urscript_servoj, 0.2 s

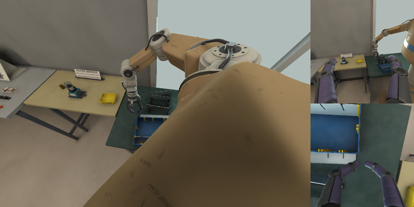R joints 75 40 -111 80 -54 8 101, 357 -287 84, -13 23 -97, 87 50 0, 10, tips 0 -13 146, 0 13 146. L joints 4 64 34 97 -81 53 134, 343 357 503, 33 -94 -7, -94 -33 -3, 126, tips 0 75 146, 0 -74 147. Torso joints 711. Base. Head -58 56. Camera 52 -59 708, 30 -48 -83, -85 -53 0
servoj([1.3038, 0.6976, -1.9410, 1.4034, -0.9488, 0.1400, 1.7636]) # right
rq_move(235) # right
set_thumb([0.000, -0.013, 0.146]) # right
set_index([0.000, 0.013, 0.146]) # right
servoj([0.0674, 1.1188, 0.5958, 1.6969, -1.4099, 0.9280, 2.3344]) # left
rq_move(0) # left
set_thumb([0.000, 0.075, 0.146]) # left
set_index([0.000, -0.074, 0.147]) # left
set_torso([0.711])
set_base([0.000, 0.000, 0.0000])
set_head([-1.0107, 0.9749])

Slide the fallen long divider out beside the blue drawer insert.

servoj([1.2689, 0.6843, -1.9431, 1.3623, -0.9132, 0.1374, 1.7376]) # right
servoj([0.0678, 1.1189, 0.5947, 1.6965, -1.4093, 0.9279, 2.3343]) # left
set_head([-1.0081, 0.9736])
